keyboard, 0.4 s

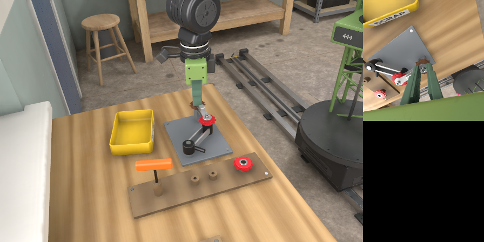R 11 455 672, 0 100 1, 0 -1 100, 16. Camera 517, -4 60 80, 100 7 0

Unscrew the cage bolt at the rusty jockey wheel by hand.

> a1 e36
